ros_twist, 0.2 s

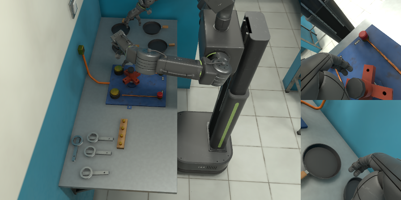R 502 -395 117, 0 0 -100, 97 26 0, 68, tips 13 -1 105, 20 80 105, 5 80 105, -8 34 55, -18 33 50. L 483 -7 137, 27 1 -96, 96 2 27, 72, tips 13 4 104, 20 -81 105, 5 -82 105, -8 -33 55, -18 -34 49. Base. Camera 321 1041 1279, 3 -59 -81, -100 -5 0

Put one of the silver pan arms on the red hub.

right_twist: {linear: {x: 0.000, y: 0.000, z: 0.000}, angular: {x: 0.00, y: 0.00, z: 0.00}}
right_gripper: {position: 0.068}
right_thumb: {thumb_x: 0.000, thumb_y: 0.000, thumb_z: 0.000}
right_index: {index_x: 0.000, index_y: 0.000, index_z: 0.000}
right_middle: {middle_x: 0.000, middle_y: 0.000, middle_z: 0.000}
right_ring: {ring_x: 0.000, ring_y: 0.000, ring_z: 0.000}
right_little: {little_x: 0.000, little_y: 0.000, little_z: 0.000}
left_twist: {linear: {x: 0.044, y: 0.100, z: 0.069}, angular: {x: -0.02, y: 0.06, z: 0.79}}
left_gripper: {position: 0.072}
left_thumb: {thumb_x: 0.000, thumb_y: 0.000, thumb_z: 0.000}
left_index: {index_x: 0.000, index_y: 0.000, index_z: 0.000}
left_middle: {middle_x: 0.000, middle_y: 0.000, middle_z: 0.000}
left_ring: {ring_x: 0.000, ring_y: 0.000, ring_z: 0.000}
left_little: {little_x: 0.000, little_y: 0.000, little_z: 0.000}
cmd_vel: {linear: {x: 0.000, y: 0.000}, angular: {z: 0.00}}
